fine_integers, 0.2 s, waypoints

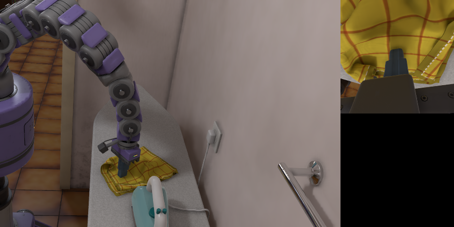R 498 -181 895, -1 1 -100, 60 -80 -1, 0. Base. Camera 387 -1196 1742, 20 85 -49, 98 -14 16
49841,-18110,89528,-29715,-9823,111,0,0,0,0

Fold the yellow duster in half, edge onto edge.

48570,-18540,89328,-29718,-9824,106,48,1,2,0
